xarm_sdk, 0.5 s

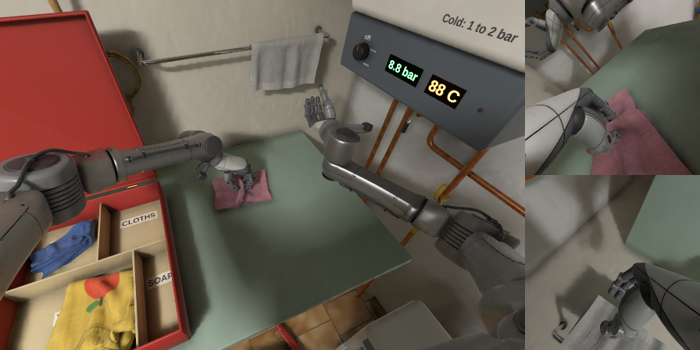R 802 -338 268, 85 -2 53, 53 -1 -85, 49, tips 13 18 134, 25 84 135, 7 83 135, -11 84 131. L 684 -52 19, 0 -3 -100, -4 100 -3, 7, tips 18 -45 131, 25 -67 135, 6 -68 134, -11 -65 132. Base. Head -12 46. Camera 135 -18 648, 68 -14 -72, -20 -98 0
right.set_servo_cartesian([801.7, -338.5, 267.7, -58.1, 0.1, -91.6])
right.set_gripper_position(405)
right.move_thumb(13.2, 17.9, 133.8)
right.move_index(24.9, 83.7, 135.0)
right.move_middle(6.6, 83.4, 135.4)
right.move_ring(-11.5, 83.9, 131.2)
left.set_servo_cartesian([683.7, -52.4, 19.0, -178.0, 0.2, -177.5])
left.set_gripper_position(57)
left.move_thumb(17.9, -44.6, 130.8)
left.move_index(24.8, -67.5, 134.5)
left.move_middle(6.2, -68.1, 134.2)
left.move_ring(-11.2, -65.2, 131.7)
base.move(0.0, 0.0, 0.0)
head.move(-11.6, 45.9)

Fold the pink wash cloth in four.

right.set_servo_cartesian([802.1, -338.4, 267.4, -58.1, 0.1, -91.6])
right.set_gripper_position(403)
right.move_thumb(13.0, 17.8, 133.8)
right.move_ring(-11.4, 84.0, 131.2)
left.set_servo_cartesian([683.4, -50.5, 42.5, -178.4, 0.0, -177.5])
left.set_gripper_position(0)
left.move_thumb(18.9, -59.6, 124.9)
left.move_index(23.2, -55.4, 130.5)
left.move_middle(5.7, -62.7, 132.4)
left.move_ring(-11.2, -64.6, 131.5)
base.move(-0.2, 0.1, 0.0)
